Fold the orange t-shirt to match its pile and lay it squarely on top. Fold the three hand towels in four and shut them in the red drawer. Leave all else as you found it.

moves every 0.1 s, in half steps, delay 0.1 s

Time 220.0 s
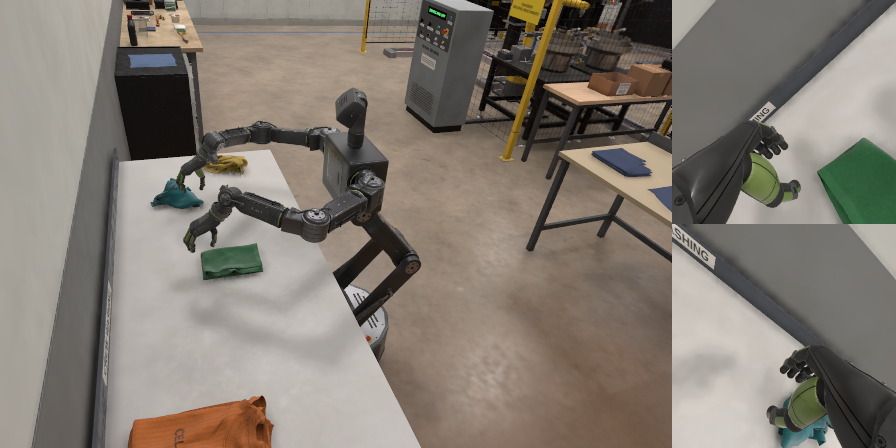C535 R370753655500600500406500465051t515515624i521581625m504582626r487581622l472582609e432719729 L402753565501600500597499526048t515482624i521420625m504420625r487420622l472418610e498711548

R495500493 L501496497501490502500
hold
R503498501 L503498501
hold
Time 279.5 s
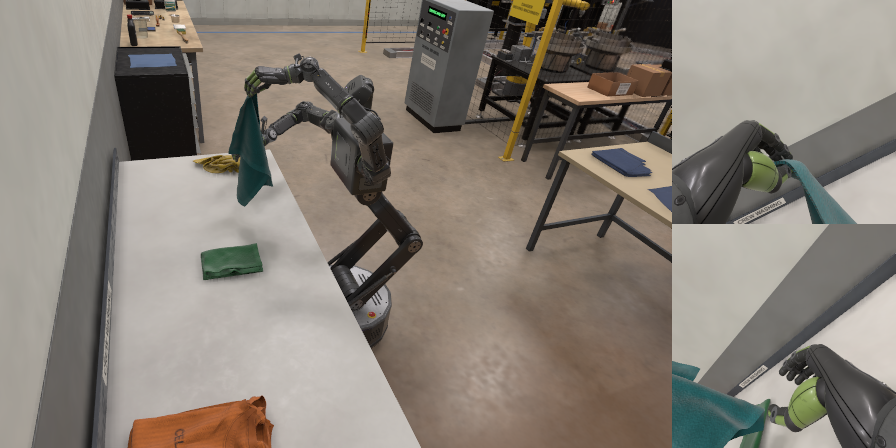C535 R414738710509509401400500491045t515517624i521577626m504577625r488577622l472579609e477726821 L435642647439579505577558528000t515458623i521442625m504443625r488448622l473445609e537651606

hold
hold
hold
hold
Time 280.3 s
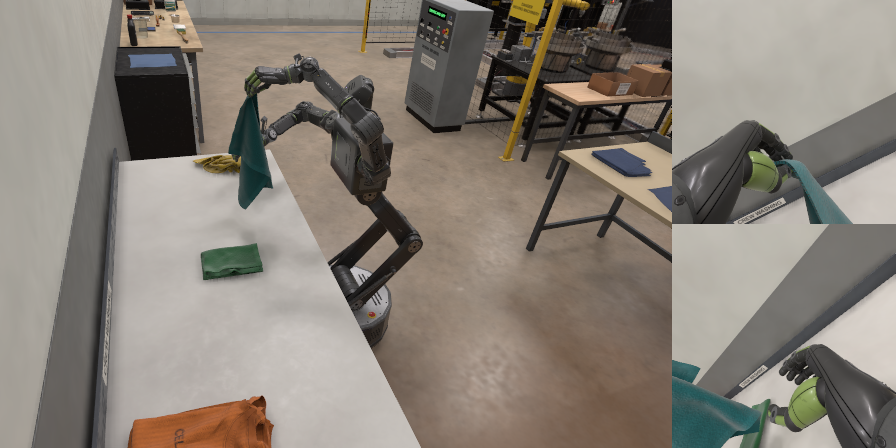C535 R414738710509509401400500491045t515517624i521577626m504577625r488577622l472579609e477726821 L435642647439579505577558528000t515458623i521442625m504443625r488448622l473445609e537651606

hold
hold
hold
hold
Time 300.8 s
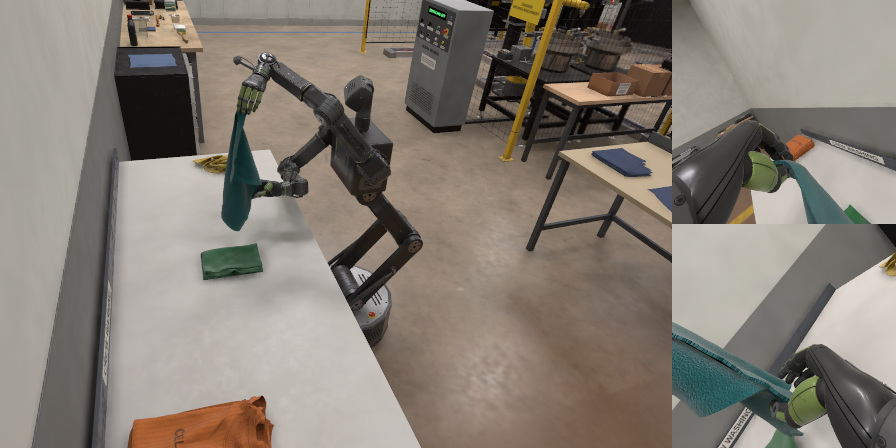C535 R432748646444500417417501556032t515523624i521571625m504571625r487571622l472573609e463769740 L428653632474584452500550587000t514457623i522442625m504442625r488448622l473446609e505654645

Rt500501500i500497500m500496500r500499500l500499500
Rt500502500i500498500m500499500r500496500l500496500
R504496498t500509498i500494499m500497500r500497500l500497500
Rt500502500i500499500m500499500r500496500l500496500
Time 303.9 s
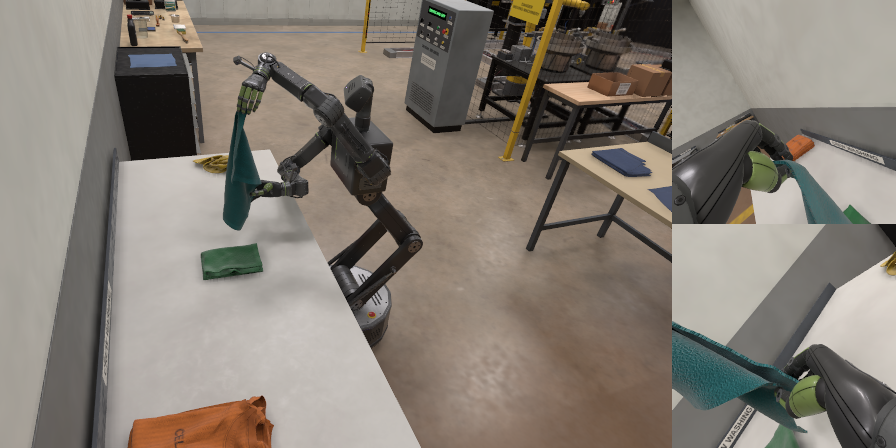C535 R432747645444500417417501556001t516542622i521559625m505559624r488555622l472557609e463769739 L429653632474584452500550587000t514457623i522442625m504442625r488448622l473446609e505654645

Rt499488502i500505500m500505501r500508500
Rt498487502i500506500m499505501r500507500l500507500
Rl500505500
Rt500496500i500502500m500501500l500503500
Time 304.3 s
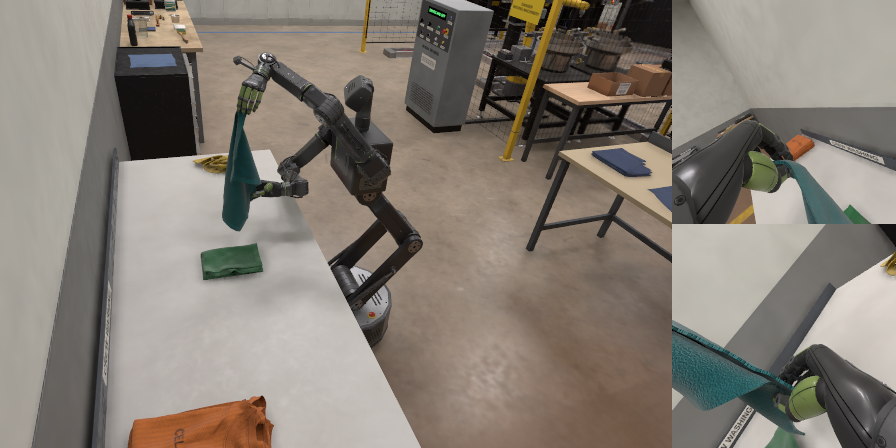C535 R432747645444500417417501556016t515532624i521563625m504563625r487563622l472564609e463769739 L429653632474584452500550587000t514457623i522442625m504442625r488448622l473446609e505654645

Rt500499500
R503498501t500501500
R504500505
R505500507r500496500l500496500
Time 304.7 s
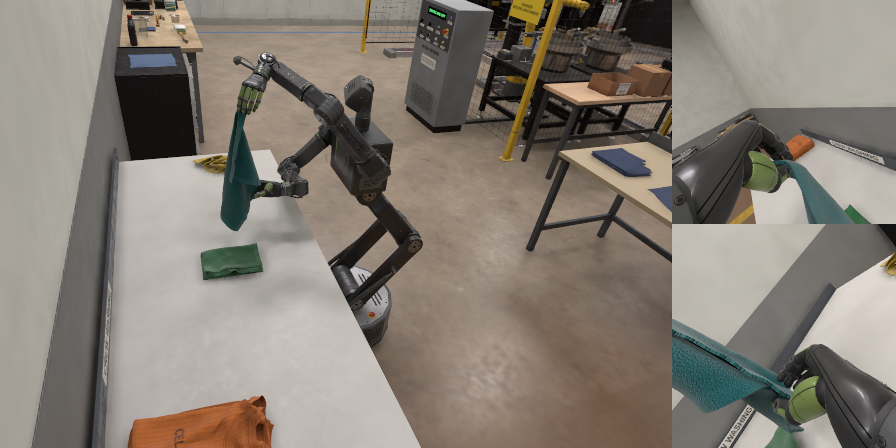C535 R432747645444500417417501556021t515529624i521565625m504564625r487565622l472567609e463769739 L429653632474584452500550587000t514457623i522442625m504442625r488448622l473446609e505654645

R506500508t501505499i500498500m500498500r500495500l500495500
R506498508t500501500i500501500m499500500r500497500l500497500
R506500508t500505499i500498500m500499500r500498500l500498500
R506500508t500499500i500501500r500500499
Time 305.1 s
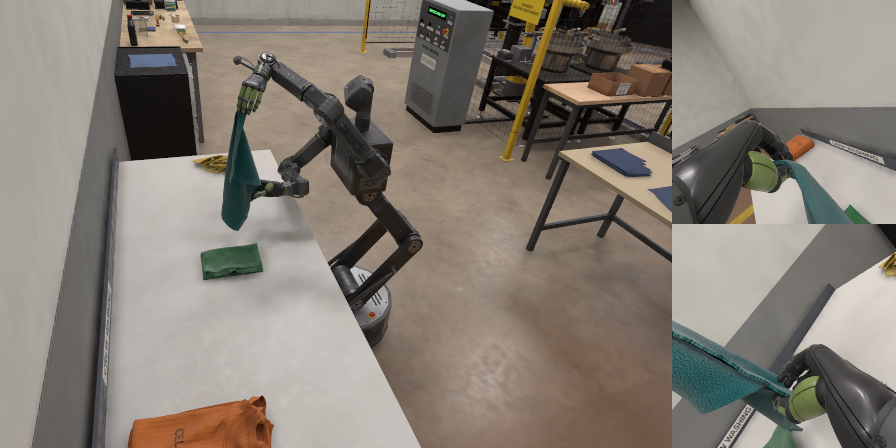C535 R433748646444500417417501556016t515532624i521564625m504563625r487560622l472563609e463770741 L429653632474584452500550587000t514457623i522442625m504442625r488448622l473446609e505654645

R506500508t500498500i500499500r500503500l500503500
R506498508t500497501r500504500
Rm500501500
hold
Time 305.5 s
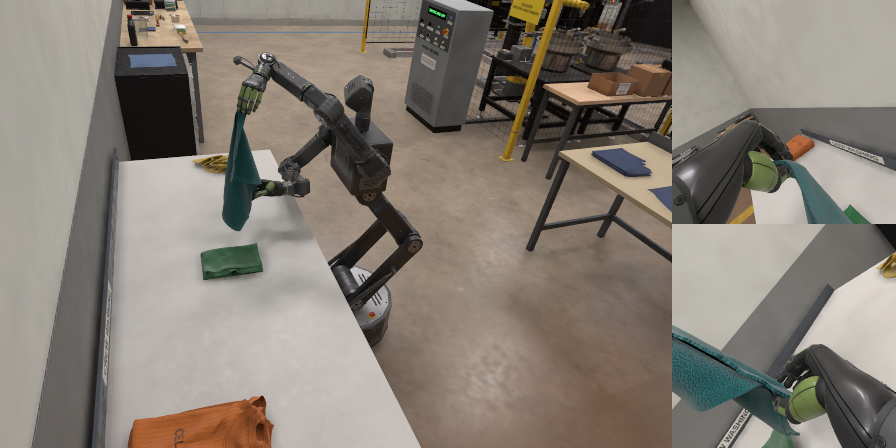C535 R434748648444500417417501556017t515531624i521564625m504563625r487563622l472564609e463770742 L429653632474584452500550587000t514457623i522442625m504442625r488448622l473446609e505654645

hold
hold
hold
hold
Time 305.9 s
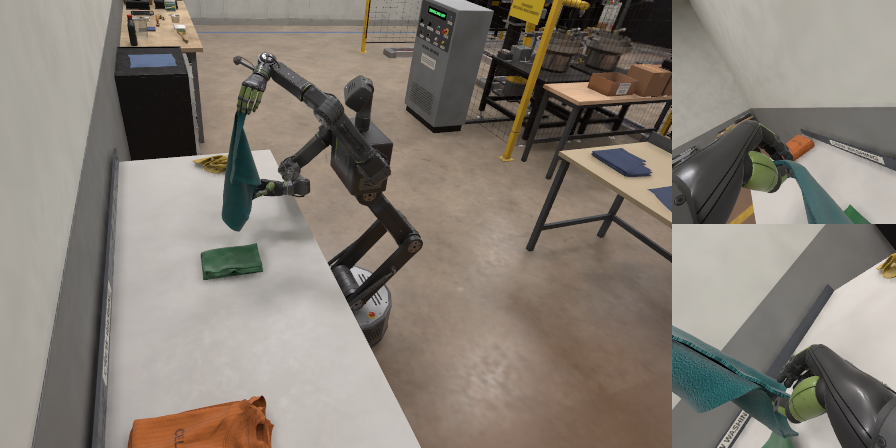C535 R434748648444500417417501556018t515530625i521563625m504564625r487564622l472565609e464770742 L428653632474584452500550587000t514457623i522442625m504442625r488448622l473446609e505654645

Rt500502500i500501500r500495500l500496500
Rt500507499i500498500m500499500l500495500
Rt500501500i500499500m499500500r500498500l500498500
Rt500506498i500497499m500498499r500498500l501498500
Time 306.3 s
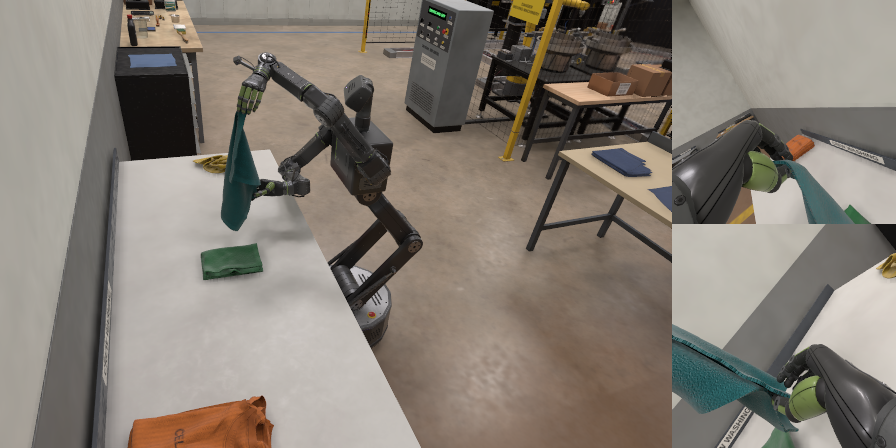C535 R434748648444500417417501556016t515532624i521563625m504564625r487560622l472562609e464770742 L428653632474584452500550587000t514457623i522442625m504442625r488448622l473446609e505654645

Rt500501500i500496500m500496500r500499500l501500500
Rt501507498i500497499m500498499r500498500l500498500
Rt501513495i500494498m500497499
Rt502519493i500491497m500496498r500498500l500498500
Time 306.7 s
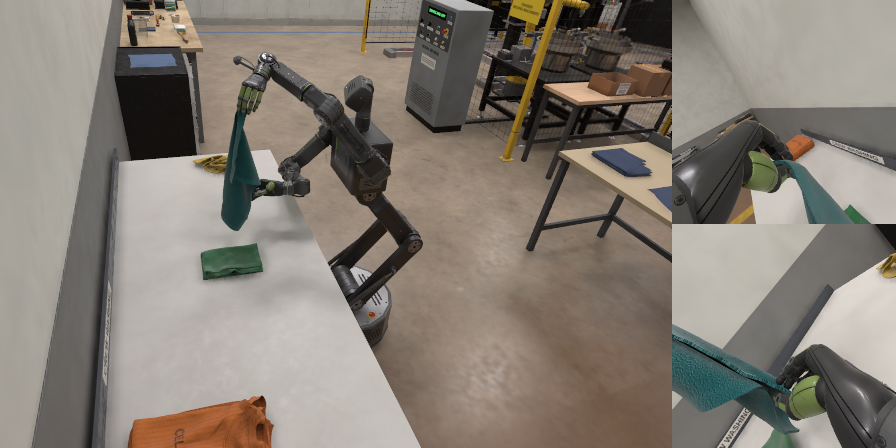C535 R434748648444500417417501556006t516538623i521559624m504560624r487558622l472560609e464770742 L428653632474584452500550587000t514457623i522442625m504442625r488448622l473446609e505654645

Ri500493498
hold
Rt502513494i499491497m500497499r500499500l500499500
Rt502513494m500496499
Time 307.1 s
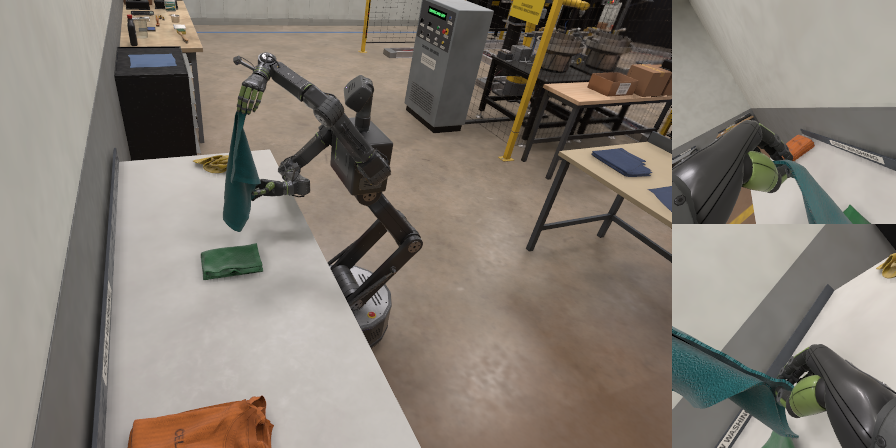C535 R434748648444500417417501556000t516544621i521559624m504559624r487557622l472559609e464770742 L428653632474584452500550587000t514457623i522442625m504442625r488448622l473446609e505654645

hold
hold
Rt502514494i500490497r500499500l500499500
hold
hold
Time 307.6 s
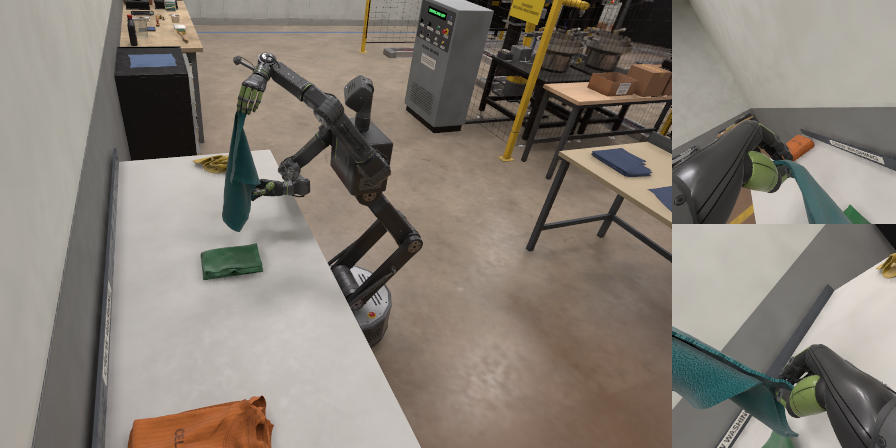C535 R434748648444500417417501556000t515544621i521559625m504558624r487556622l472558609e464770742 L428653632474584452500550587000t514457623i522442625m504442625r488448622l473446609e505654645

hold
Rt502514494i499489496m501496498
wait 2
Rm500496499
hold
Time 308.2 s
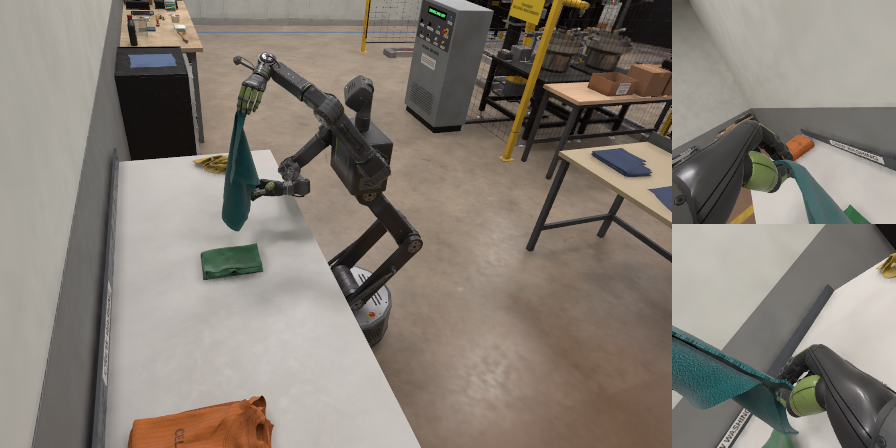C535 R434748648444500417417501556000t516544622i522559625m504558624r487555622l472557609e464770742 L428653632474584452500550587000t514457623i522442625m504442625r488448622l473446609e505654645

hold
Rm500495498r500499500l500499500
hold
hold
hold
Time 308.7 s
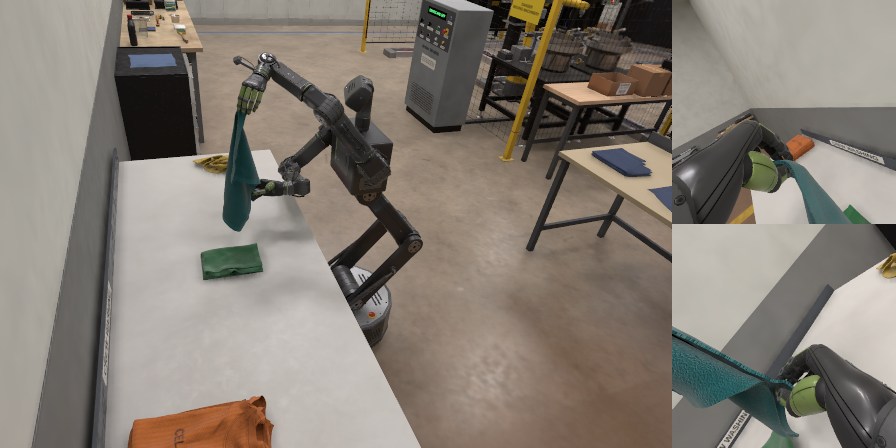C535 R434748648444500417417501556000t516544622i522559625m504558624r487555622l472557609e464770742 L428653632474584452500550587000t514457623i522442625m504442625r488448622l473446609e505654645

hold
R498492521501494502500 L505498498500506500500
R491486543503486501500e477484567 L508498492499512498500
R484478568502476499500e469470608 L510500489497518497500
R478470584502470499500t502515494e472456639 L512504488496524495500
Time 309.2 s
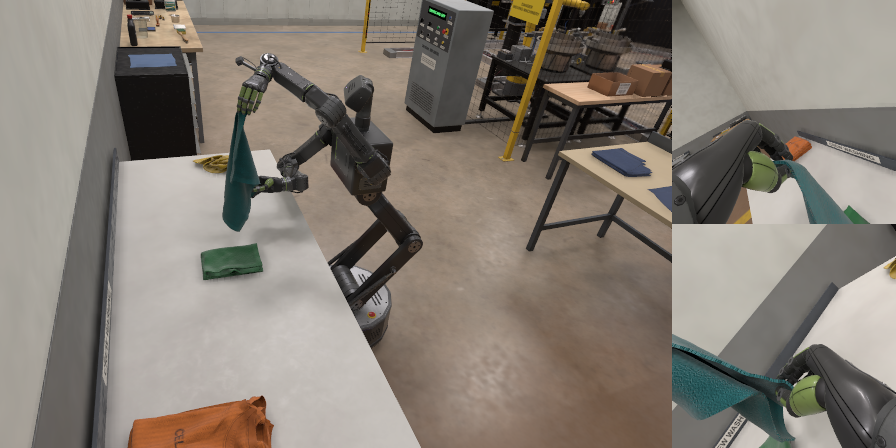C535 R433747654450501413413500550000t516544622i522559625m504558624r487554622l472556609e461769749 L429653630472584453506551586000t514457623i522442625m504442625r488448622l473446609e506653641

R479468590502468499500e484442651 L513508490498526495500
R479468586502466499500 L513510490498526495500
R475466583502466499500 L511512491498526495500
R477468578504468500500e519406633 L508514494496526495500
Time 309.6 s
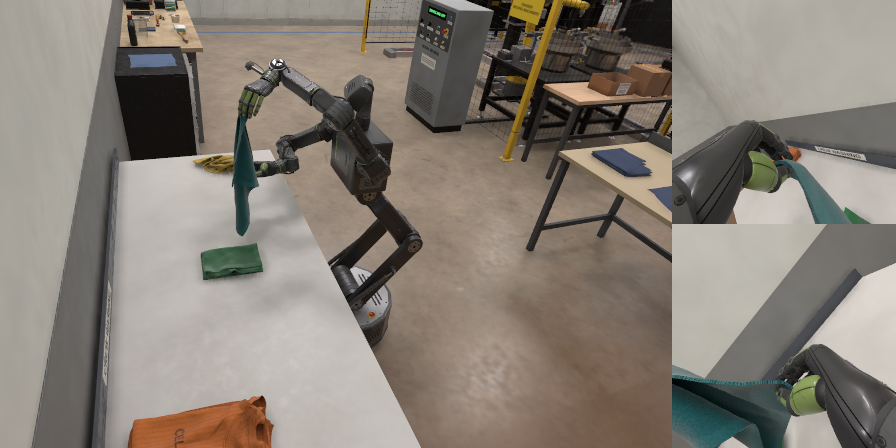C535 R428740672472502404404500528000t516544622i522559625m504558624r487554622l472556609e457757780 L431656628467583456524553582000t514458623i522442625m504443625r488448622l473446609e513650629

R479468571505470502500e516376615 L507516497497524497500
R478472564507472501500e520370596 L505520498497520499500
R475472568509472500500e538388582 L505526498497520499500
R475470572509468500500e553414571 L506536499497522497500
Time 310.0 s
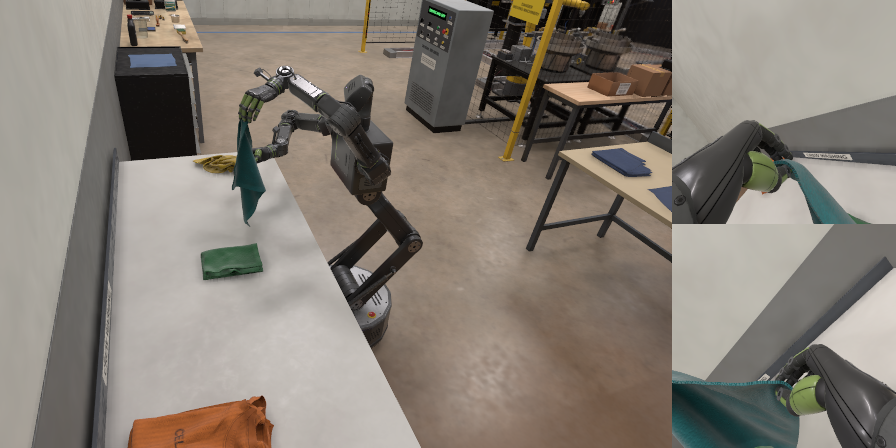C535 R424735685491506401400499508000t516544622i522559625m504558624r487554622l472556609e460733805 L431659628462583459537554575000t515458623i521442625m504443625r488448622l473446609e518651620

R473466573509466500500e553436555 L506542499497522497500
R473466569509464500500 L506546499497524497500
R476466559510464502500 L508544499497524497500
R480468544512466501500e507488506 L508540499499524498500e518516461
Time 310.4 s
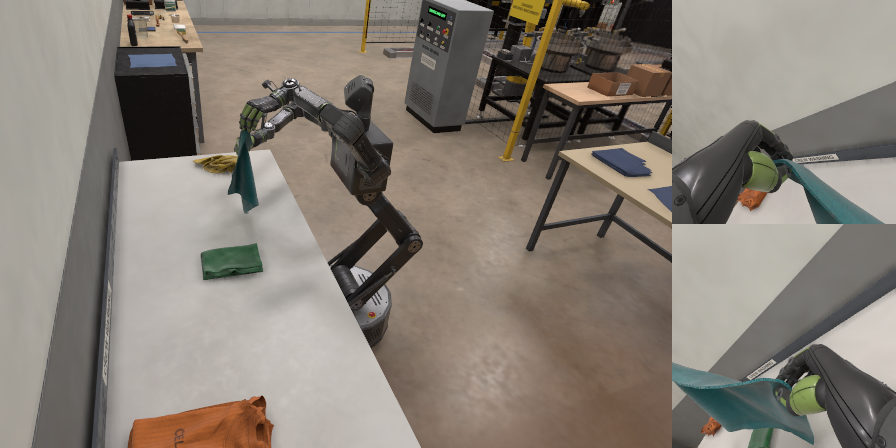C535 R417728703519513403402499481000t515544622i522559625m504558624r487554622l472556609e471719817 L432669629456582464552556565000t515458623i521442625m504443625r488448622l473446609e521655611

R484470529514470507500 L506536499499522498500
R488474518522478514500 L505530498497516499500
R492470512524484520500 L507526495497514499500
R493470510526488524500 L508524494497514499500
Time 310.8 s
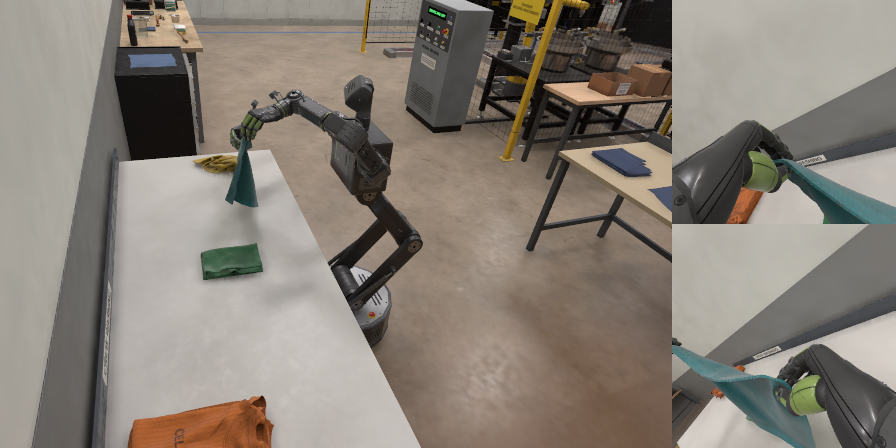C535 R414723709536527411408496462000t515544622i522558625m504558624r487554622l472556609e471716818 L432677629452582469561556556000t515458623i521442625m504443625r488448622l473446609e525659603

R494472507524488524500 L510524493497512499500
R495472504524488524500 L510524493497512497500
R495472502526488524500 L508522492497514497500
R497474503526490524500 L508520492497514499500
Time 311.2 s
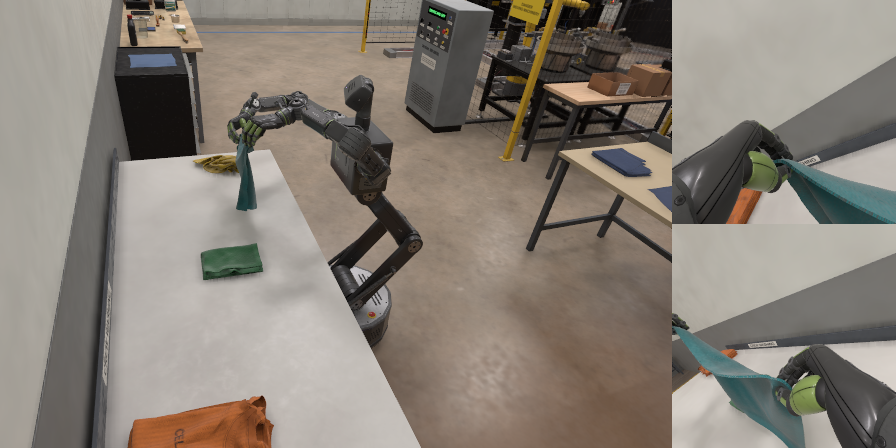C535 R412718711536549421413488452000t515544622i522558625m504557624r487554622l472556609e468712816 L434683628451582472567557548000t515458623i521442626m504443625r488448622l473446609e527662598

R497474503524492524500 L508520492497512499500
R498474505522496525500 L508522494497510499500
R498476505522500525500 L507522497498510501500
R498476505520506526500 L507520495498508501500e510510487
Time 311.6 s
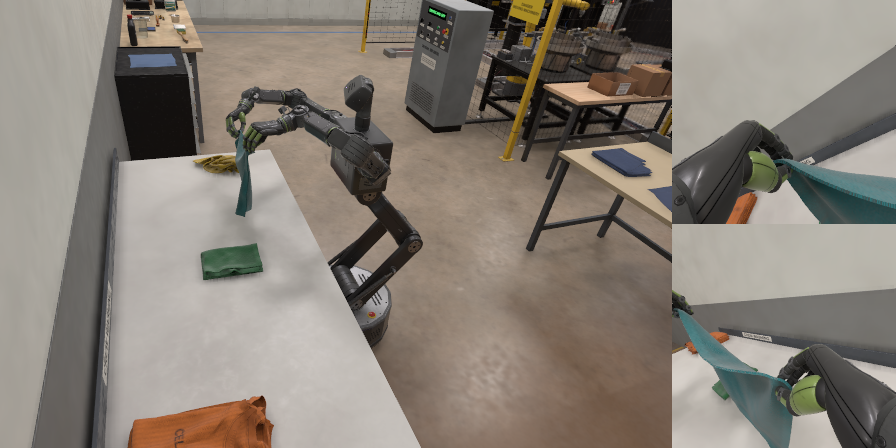C535 R410714713529568432418481446000t515544622i522558625m504557624r487554622l472556609e466708813 L434688627449582474571557541000t515458623i521442626m504443625r488448622l473446609e529666593

R497478503518512527500 L504520494499506498500e509508490
R497478503519512529500 L505520496499506498500e505510491
R495480504519512529500 L505520496498506501500
R495480504519512529500 L505518496498506501500
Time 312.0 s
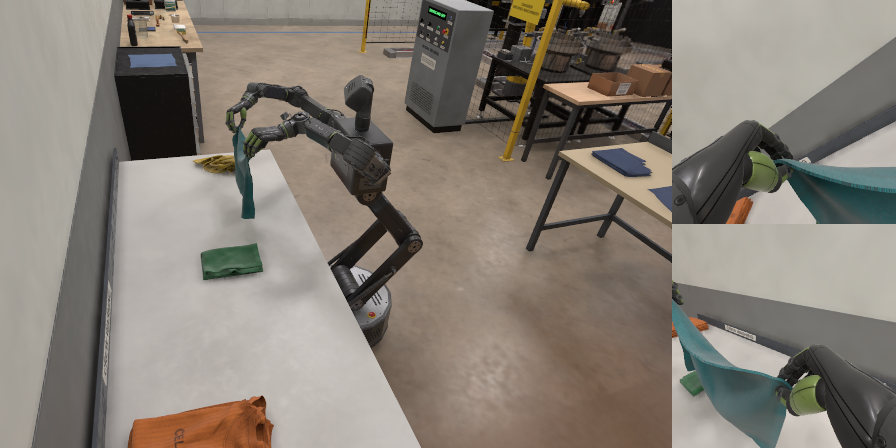C535 R408711715509581442419471448000t515544622i522558625m504557624r487554622l472556609e466705813 L435693626448582476574557536000t515458623i521442626m504443625r488448622l473446609e531669591

R497482503519514529500 L503520497499506498500
R498482501518514527500 L503516497499506498500
R498482501518516525500 L504514498498506501500
R498484501515522524500 L504514498500506500500
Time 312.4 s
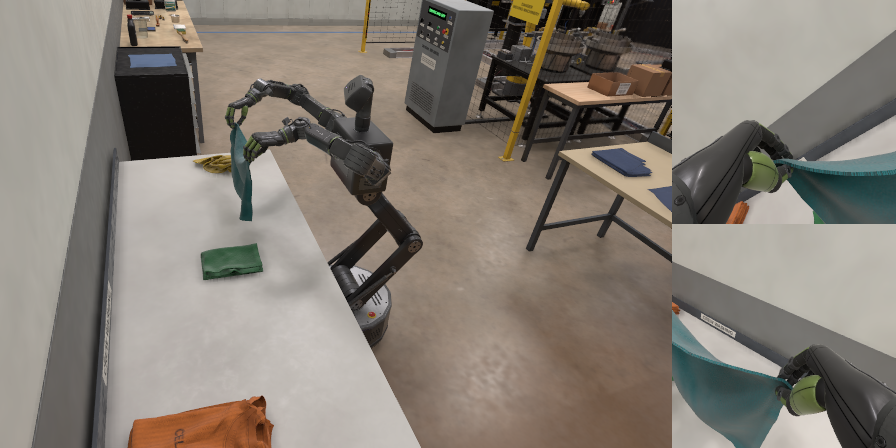C535 R406707716486587453421462452000t515544622i522558625m504557624r487554622l472556609e467702813 L435697626448582477575557532000t515458623i521442626m504443625r488448622l473446609e532671588

R497484499512526523500 L504512498500504500500
R496484500512526523500 L504512498500504500500
R496486500512526523500 L502512499
R495488498511526521500 L502510499500504500500
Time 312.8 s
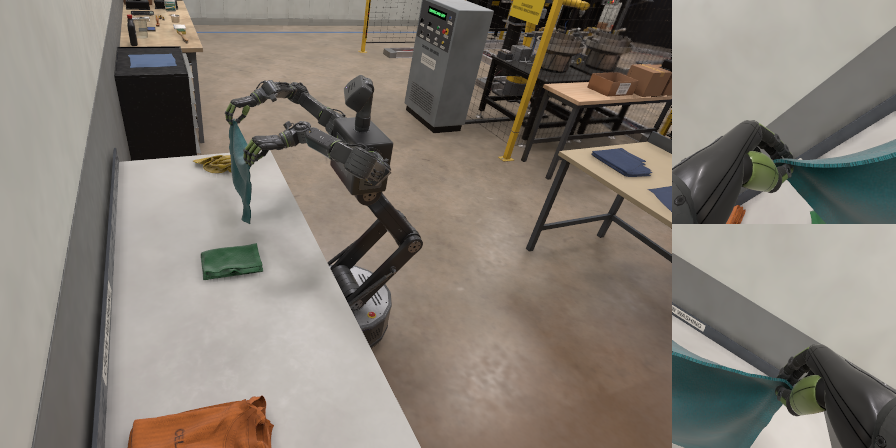C535 R404705717463587466421452463000t515544622i522559625m504557624r487554622l472556609e466699811 L435700626447582479577557530000t515458623i521442626m504443625r488448622l473446609e532674587

R497488497511524519500 L502506499
R499490498509518516500 L504504498500502500500
R499492498507512510500 L504502498
hold
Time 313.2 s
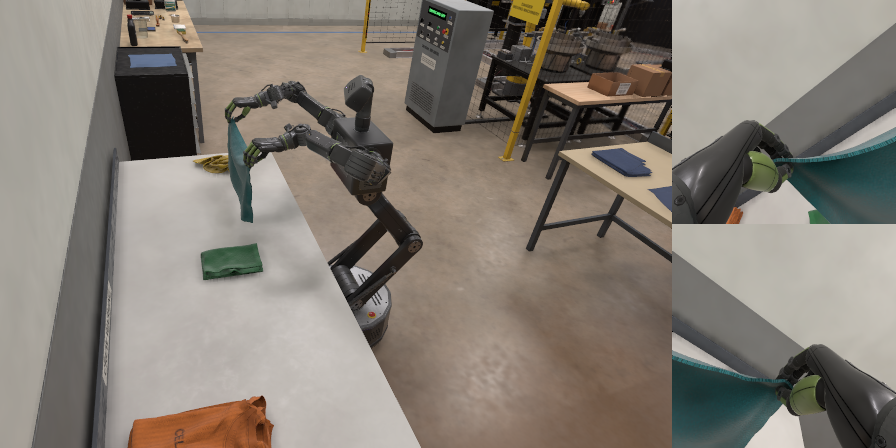C535 R402703717449583478422444471000t515544622i522559625m504557624r487554622l472556609e462697807 L435702626447582480577557528000t515458623i521442626m504443625r488448622l473446609e533675586

R503498501501502502500 L503498501
R503498501
hold
hold
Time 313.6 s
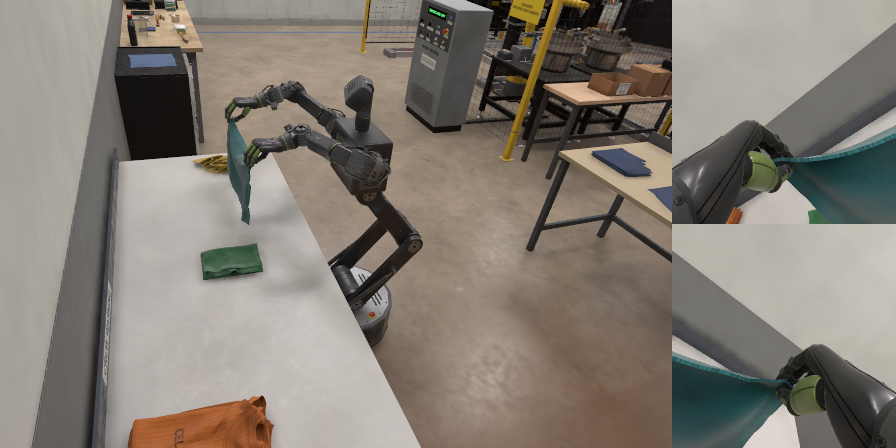C535 R402702717446582480423443473000t515544622i522559625m504557624r487554622l472556609e462696806 L435702626447582480577557528000t515458623i521442626m504443625r488448622l473446609e533675586

hold
R504496498
hold
hold
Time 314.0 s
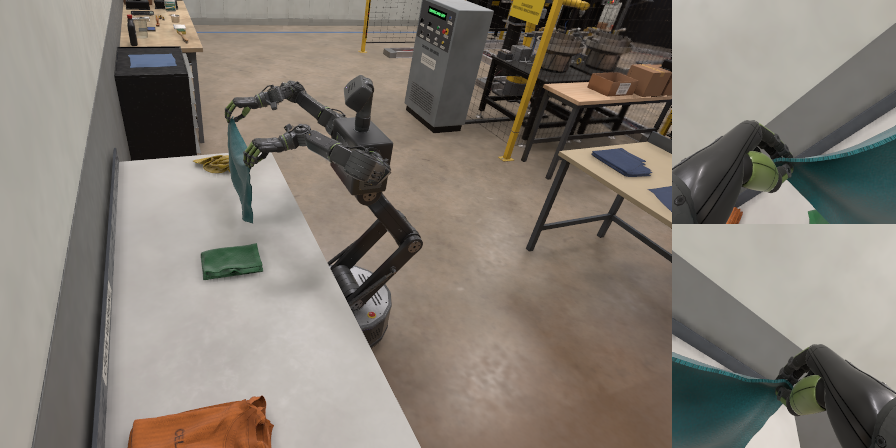C535 R402702716446582480423443473000t515544622i522559625m504557624r487554622l472556609e462696806 L435702626447582480577557528000t515458623i521442626m504443625r488448622l473446609e533675586

hold
hold
hold
hold
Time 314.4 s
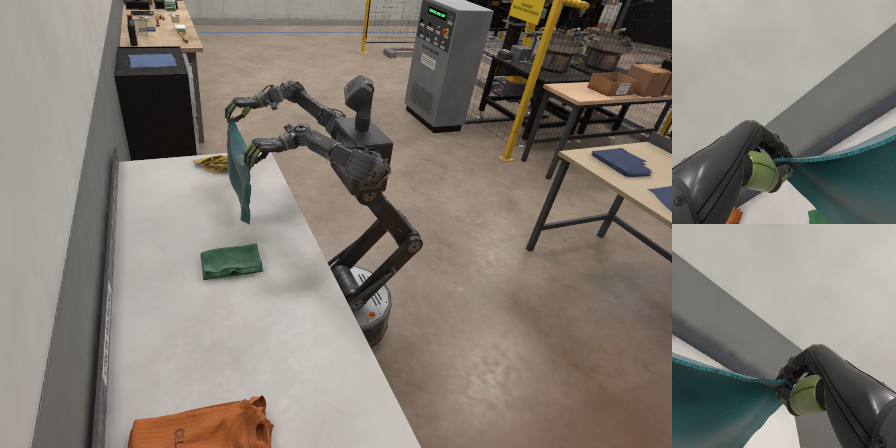C535 R402702716446582480423443473000t515544622i522559625m504557624r487554622l472556609e462696806 L435702626447582480577557528000t515458623i521442626m504443625r488448622l473446609e533675586

hold
hold
R502498499
hold
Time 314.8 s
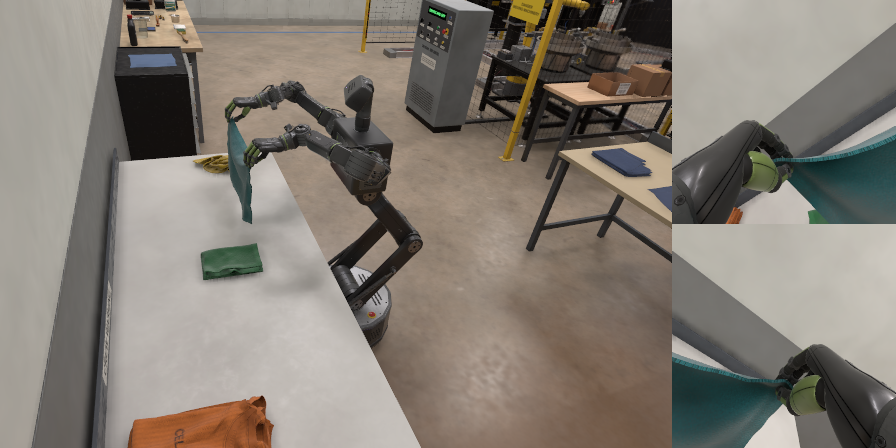C535 R402702716446582480423443473000t515544622i522559625m504557624r487554622l472556609e462696806 L435702626447582480577557528000t515458623i521442626m504443625r488448622l473446609e533675586

hold
hold
hold
hold
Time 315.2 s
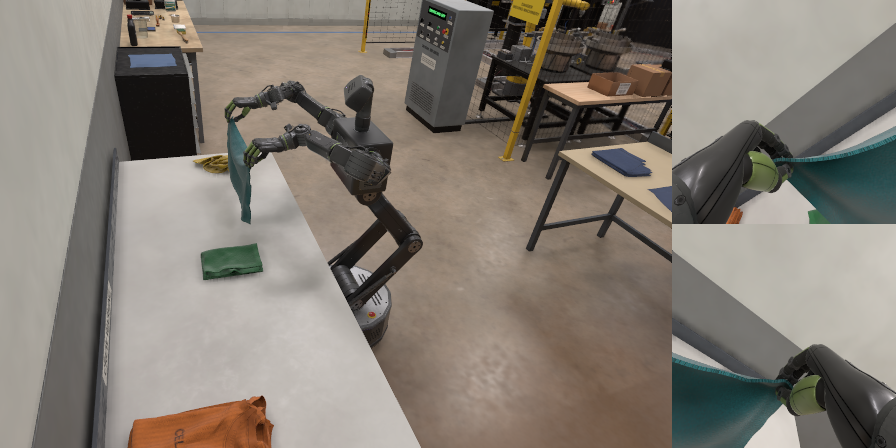C535 R402702716446582480423443473000t515544622i522559625m504557624r487554622l472556609e461696806 L435702626447582480577557528000t515458623i521442626m504443625r488448622l473446609e533675586

hold
hold
hold
hold
hold
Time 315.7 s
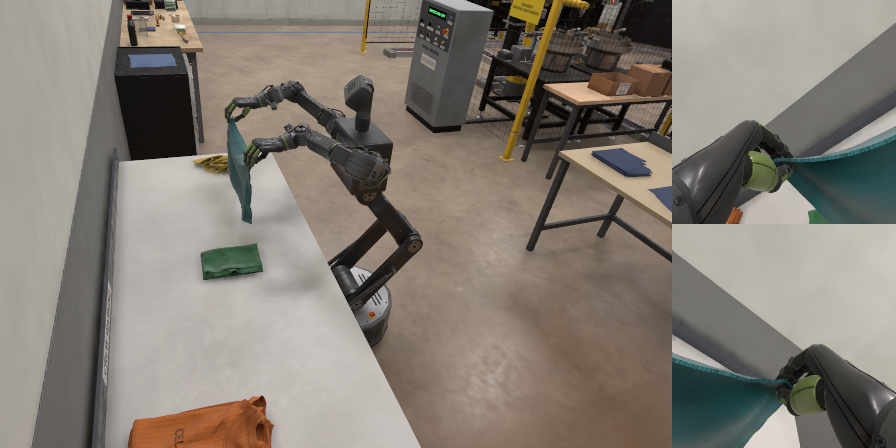C535 R402702716446582480423443473000t515544622i522559625m504557624r487554622l472556609e461696806 L435702626447582480577557528000t515458623i521442626m504443625r488448622l473446609e533675586

hold
hold
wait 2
R512502508501500497500 L513502505502500499500
R524508516502500495500 L525508511503500497500
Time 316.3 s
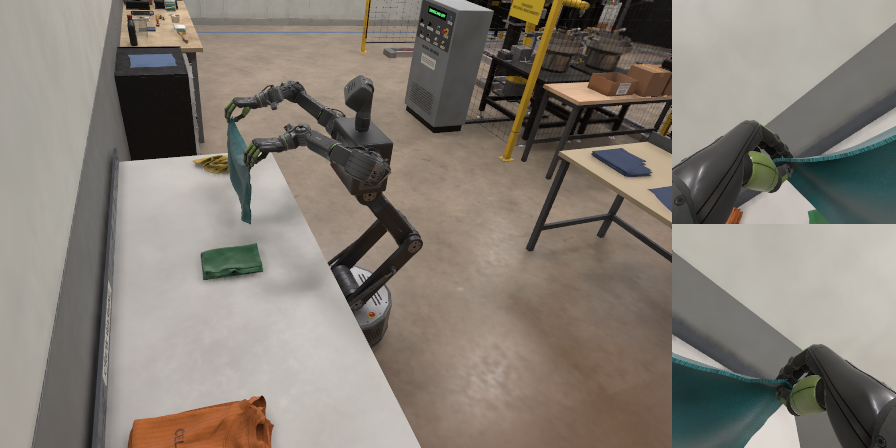C535 R402702716446582480423443472000t515545622i522559625m504557624r487554622l472556609e461696806 L435702626447582480577557528000t515458623i521442626m504443625r488448622l473446609e533675586

R533514525501500493500 L535516520501500493500e507492501
R537522530503500492500 L540522522502500490500e506490504
R534528529504500489500 L536528523504500489500e503492503
R528532525504500489500 L530532519504500489500
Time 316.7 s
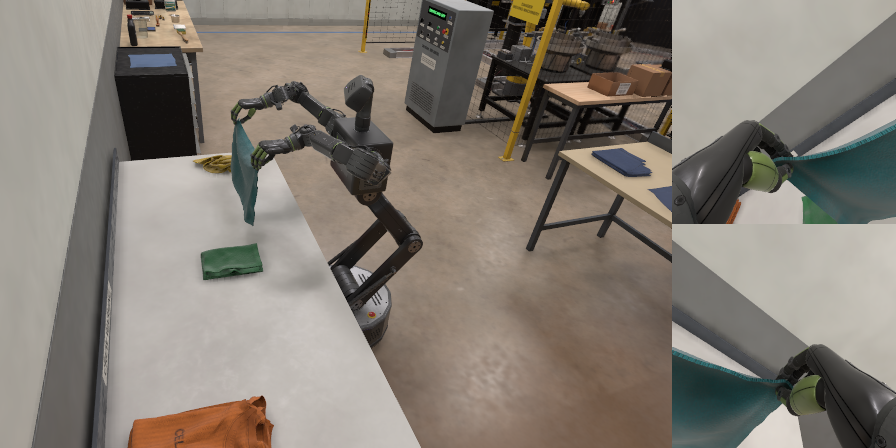C535 R409707722451585482420448471000t515544622i522559625m504557624r487554622l472556609e465698811 L442706630451585482580552529000t515458623i521442626m504443625r488448622l473446609e534674586

R520538520504500489500 L522538514504500489500
R512542517504500489500 L513542510502500490500
R506546515503498492500 L508546508502500490500
R502548514502500495500 L505548507503500492500
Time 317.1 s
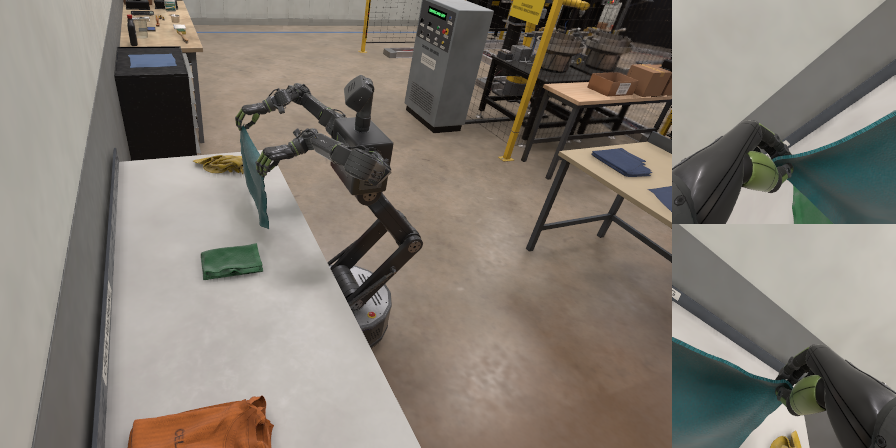C535 R412716727457589484416455470000t515544622i522558625m504557624r487554622l472556609e469702815 L446715633457589484584545530000t515458623i521442625m504443625r488448622l473446609e532675586

R497544512502500495500 L501544506502500495500
R491536508502500495500 L495536502502500495500
R479528503502500495500 L483530496502500495500e482508504
R471524493502500495500 L472526491e482508504
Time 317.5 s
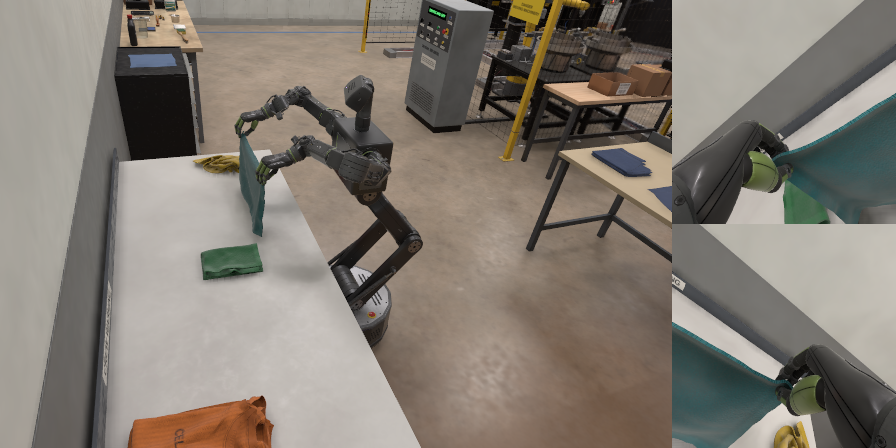C535 R410725729461591486414459469000t515544622i522558625m504557624r487554622l472556609e471705817 L445725635462591486586541531000t515458623i521442625m504443625r488448622l473446609e528678586

R461522486 L461524486501500497500e479512503
R454522481501500497500e472490477 L455522483502500495500e477514503
R449520479500500496500 L449520479e477514503
R448518477500500496500t502515493 L446518478501500497500e476514506
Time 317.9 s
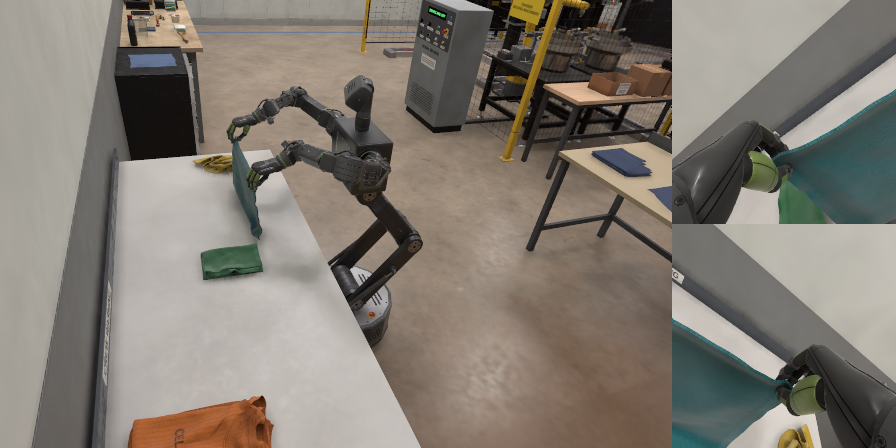C535 R401731726464592487413462469000t515544622i522558625m504557624r487554622l472556609e466705813 L436731631465593487587537532000t515458623i521442625m504443625r488448622l473446609e523680587

R448518477503500497500 L448518477501500497500e475514507
R449518479503500497500 L449518479503500497500e476514506
R452520480 L450520481501502497500e474514509
R455522483501500497500 L455524483501500497500e474516509
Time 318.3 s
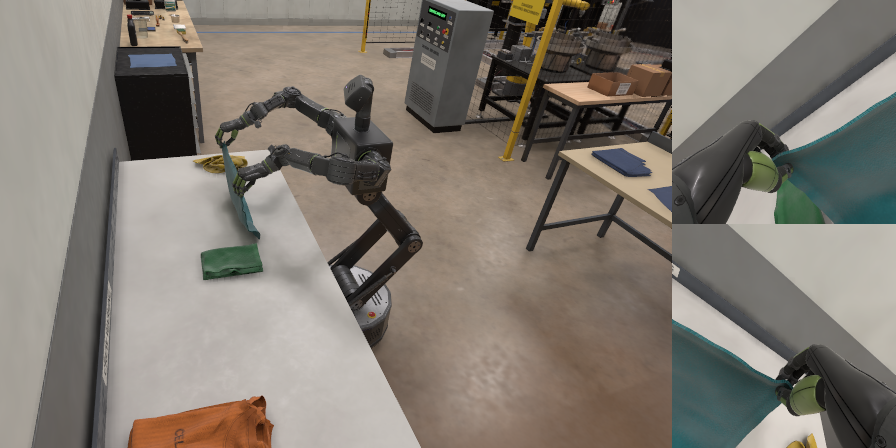C535 R391735721467594488412465468000t515544622i522558625m504557624r487554622l472556609e459703806 L425735627467594488588535532000t515458623i521442625m504443625r488448622l473446609e518683589

R458520484 L459520485501500497500e474514511
R460520485499500498500 L459522485e474516511
R460522485501502497500 L458522484502500499500e473518512
R459522485 L460522483502500499500e473518512
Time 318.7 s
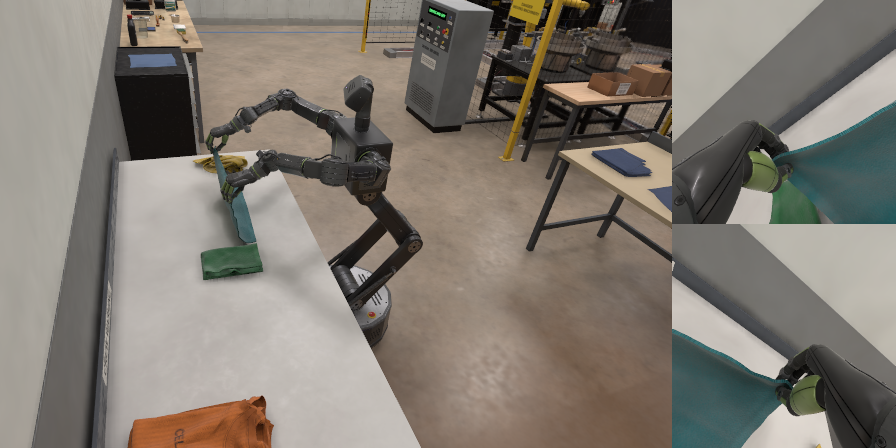C535 R380741717470595488411468468000t515544622i522558625m504557624r487554622l472556609e454704799 L414741623470595489589532532000t515458623i521442625m504443625r488448622l473446609e512686591

R458522484502500499500 L460522485501500497500e472518515
R458524484501500497500 L458522484e470520517
R459522485 L459522485502500499500e471518519
R460522485499500498500 L460524485501500497500
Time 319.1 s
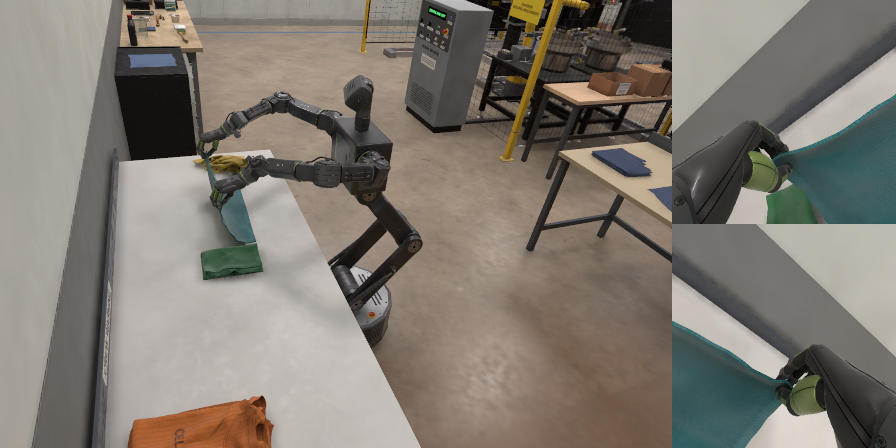C535 R370747714472595490410470468000t515544622i522558625m504557624r487554622l472556609e449705792 L404746620472595489590530532000t515458623i521442625m504443625r488448622l473446609e506690594

R460522485 L459522485
R461520486501500497500 L460522485502500499500
R467518489 L468518486502500499500
R478510490 L478512490
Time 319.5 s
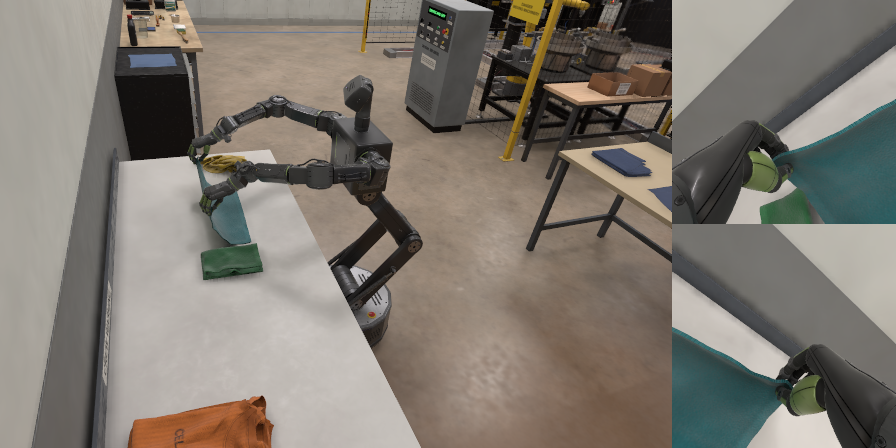C535 R362752711474596490410472467000t515544622i522558625m504557624r487554622l472556609e445707784 L396751617474596490590528532000t515458623i521442625m504443625r488448622l473446609e500694598

R491504495
L500498500
hold
hold
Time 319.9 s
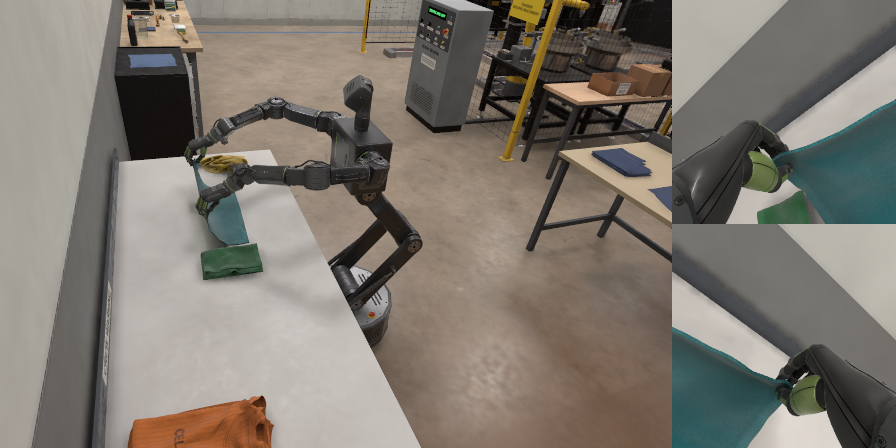C535 R359753710474596490410472467000t515544622i522558625m504557624r487554622l472556609e444708781 L393753616474596491590528533000t515458623i521442625m504443625r488448622l473446609e498696599

hold
hold
hold
hold
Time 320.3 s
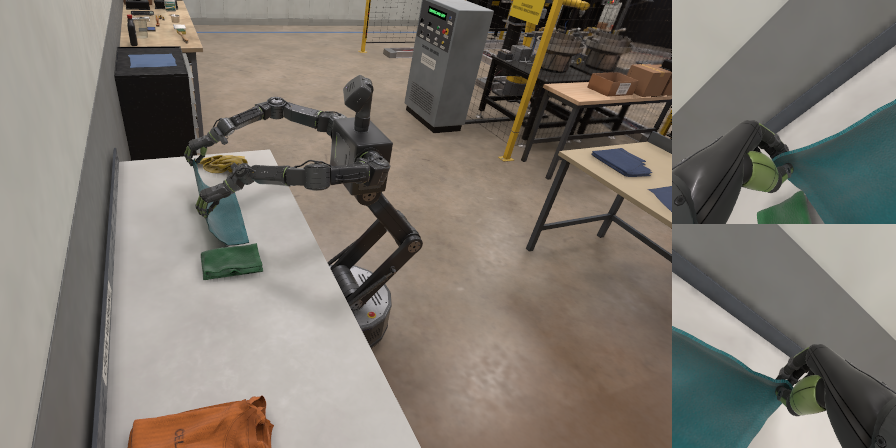C535 R359753710474596490410472467000t515544622i522558625m504557624r487554622l472556609e444708781 L393753616474596491590528533000t515458623i521442625m504443625r488448622l473446609e498696599

hold
hold
hold
hold
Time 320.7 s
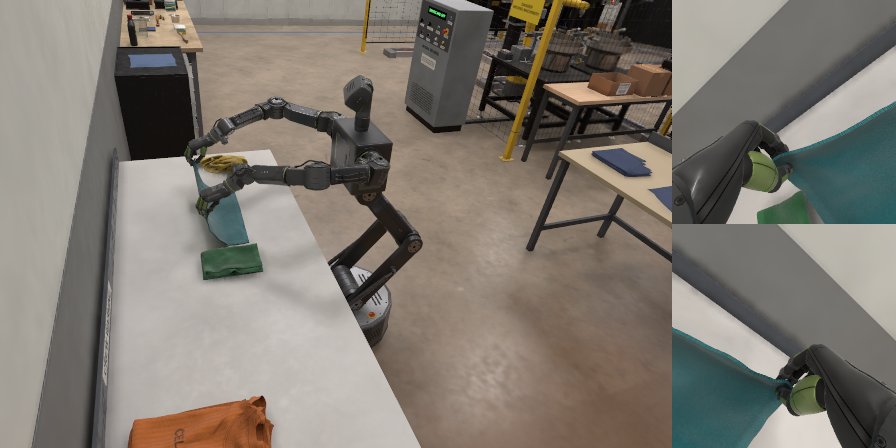C535 R359753710474596490410472468000t515544622i522558625m504557624r487554622l472556609e444708781 L393753616474596491590528533000t515458623i521442625m504443625r488448622l473446609e498696599

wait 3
R504508500501500502500 L506508499499500503500
R508522503500500504500 L509522500498500505500
R515536504497500508500 L512538503497500508500
R520544506496500511500 L518544505497500508500e499522494
